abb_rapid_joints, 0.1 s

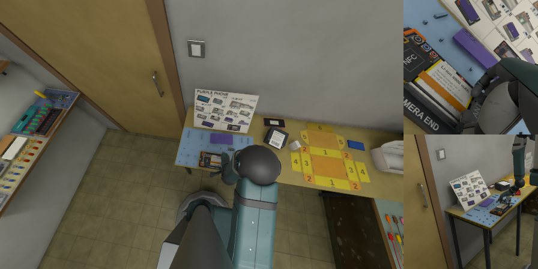R joints -92 63 121 -43 -1, 28 451 22, 1 4 -100, -5 100 4, 14, tips 17 26 106, 17 67 107, 6 43 74. Torso joints 802. Base. Head 100 66. Camera -71 232 908, -7 40 -91, 98 18 0
MoveAbsJ [-92.1,63.3,121.0,-43.3,-1.0], vmax, fine, tool0;
g_MoveTo 14.4;
Set_thumb [16.5,25.8,106.0];
Set_index [17.2,67.3,107.2];
Set_middle [6.2,43.2,74.1];
Set_torso [801.7];
Set_base [0.0,0.0,0.0];
Set_head [100.4,65.9];

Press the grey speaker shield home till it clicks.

MoveAbsJ [-92.2,63.3,120.9,-43.3,-0.9], vmax, fine, tool0;
g_MoveTo 13.7;
Set_thumb [15.1,26.1,105.7];
Set_index [16.5,67.3,107.1];
Set_middle [6.2,43.2,74.2];
Set_base [0.2,0.0,0.0];
Set_head [100.2,65.9];
